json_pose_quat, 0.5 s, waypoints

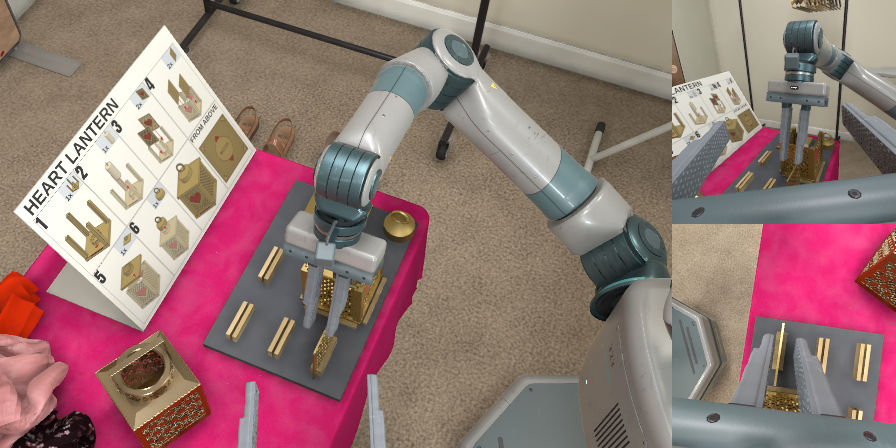R 568 -87 153, 14 31 -94, 92 -40 0, 24. L 576 84 316, 1 -100 -7, -99 -2 10, 128. Base. Camera 556 413 1150, -1 -56 -83, -100 1 1
{"right": {"position": [0.568, -0.087, 0.153], "rotation": [0.095, -0.823, -0.541, -0.145], "gripper": 0.024}, "left": {"position": [0.576, 0.084, 0.316], "rotation": [0.504, 0.546, -0.487, 0.459], "gripper": 0.128}, "base": [0.000, 0.000, 0.000]}

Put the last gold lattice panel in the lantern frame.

{"right": {"position": [0.567, -0.087, 0.090]}, "left": {"rotation": [0.503, 0.546, -0.488, 0.459]}}
